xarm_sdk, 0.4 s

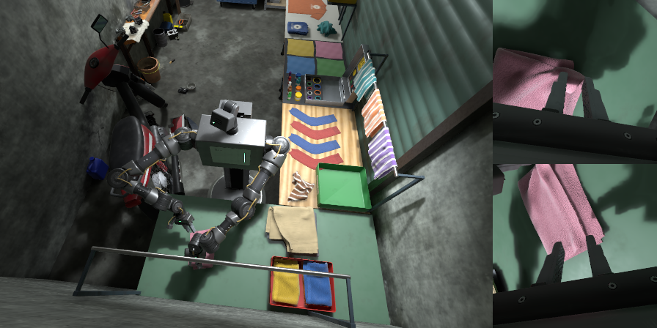R 487 -200 890, 41 37 -84, -9 -89 -44, 32. L 657 -155 867, 37 -18 -91, 16 -95 26, 22. Base. Camera 771 124 2278, -48 -3 -88, -9 100 2
right.set_servo_cartesian([486.5, -200.4, 890.1, -152.5, -19.3, -15.8])
right.set_gripper_position(246)
left.set_servo_cartesian([656.9, -154.8, 866.9, 164.3, -19.1, 14.9])
left.set_gripper_position(172)
base.move(0.0, 0.0, 0.0)

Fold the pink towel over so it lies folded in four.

right.set_servo_cartesian([486.6, -200.3, 890.1, -152.5, -19.2, -15.7])
left.set_servo_cartesian([662.5, -153.4, 847.1, 162.3, -21.2, 14.9])
left.set_gripper_position(111)
base.move(0.1, 0.0, 0.0)
